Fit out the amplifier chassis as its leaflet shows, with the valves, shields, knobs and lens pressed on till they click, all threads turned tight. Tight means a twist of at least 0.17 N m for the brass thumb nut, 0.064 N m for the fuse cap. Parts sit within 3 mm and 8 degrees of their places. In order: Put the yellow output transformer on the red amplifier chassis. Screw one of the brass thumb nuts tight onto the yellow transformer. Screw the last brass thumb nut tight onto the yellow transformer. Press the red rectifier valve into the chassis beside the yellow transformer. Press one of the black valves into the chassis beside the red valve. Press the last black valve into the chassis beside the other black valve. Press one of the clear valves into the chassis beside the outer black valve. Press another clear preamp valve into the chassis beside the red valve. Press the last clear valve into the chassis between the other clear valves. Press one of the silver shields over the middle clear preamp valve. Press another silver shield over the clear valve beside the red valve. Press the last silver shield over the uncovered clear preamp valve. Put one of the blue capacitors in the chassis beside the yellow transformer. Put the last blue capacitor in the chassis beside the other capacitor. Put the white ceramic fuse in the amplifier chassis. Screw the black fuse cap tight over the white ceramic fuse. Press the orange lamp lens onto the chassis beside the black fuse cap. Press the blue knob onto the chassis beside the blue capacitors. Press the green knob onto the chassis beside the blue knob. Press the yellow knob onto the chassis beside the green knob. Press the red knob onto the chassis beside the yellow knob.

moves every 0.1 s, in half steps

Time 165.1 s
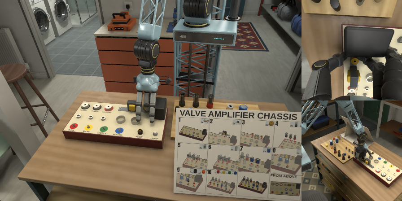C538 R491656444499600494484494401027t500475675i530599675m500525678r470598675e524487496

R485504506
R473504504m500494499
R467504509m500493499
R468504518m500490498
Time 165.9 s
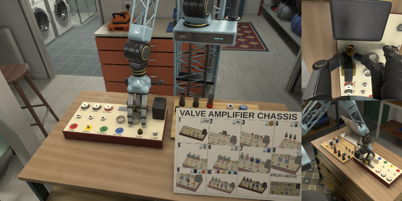C538 R481656439499600495484495401018t500474675i530598675m500515676r470598675e519490496

R522502482t500498500i500515491m500506501r500515491
R538502494m500508502
R547504486t500503500i500510494r500510494
R544504477t500507499i500503498m500503501
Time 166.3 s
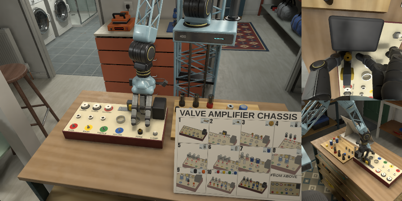C538 R488656438499600495484495401033t500466677i530612667m500522677r470613667e522490494

R532504479t500511498
R518502517t500512497
R506502556t500511497
R493500551t500505499i500502499r500501499
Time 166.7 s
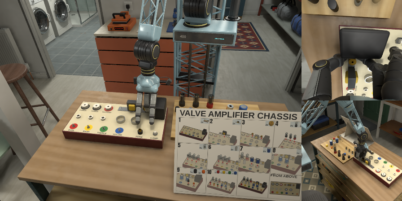C538 R491656444499600495484494401022t500478674i530613667m500524678r470613666e524488495

R482502519t500498501i500507495m500501501r500506495
R473504502t500496501i500507495r500507494
R468504508t500496501m500497499
R470502515i500503497m500495498
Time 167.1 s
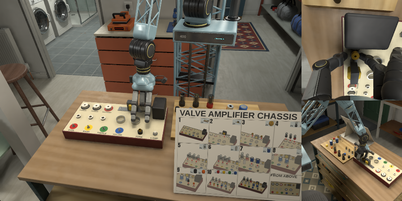C538 R485656445499600494484494401032t500475675i530619662m500531680r470619661e521487498

R476504511i500501499m500491497
R482504475m500490497
R489504443m500490498
R507502449t500499500m500497500r500501499
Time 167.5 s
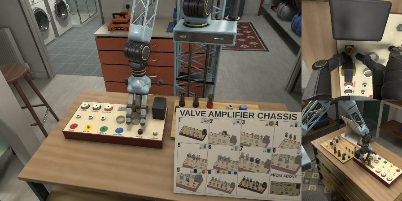C538 R481656439499600495484495401025t500473676i530617664m500521677r470620660e519490496

R522502482i500503497m500502501r500503498
R535502495
R541504487t500504499i500503497m500503501
R542504477t500507499i500504497
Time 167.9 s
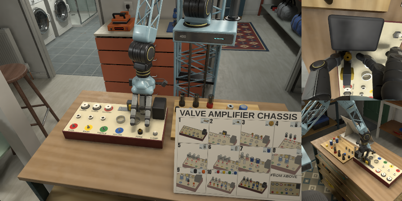C538 R487656438499600495484495401035t500466677i530615665m500524678r470623658e522490494

R535502479t500510498
R520502516t500512498i500504497
R506502556t500511498i500505496
R493500551t500505499i500505496
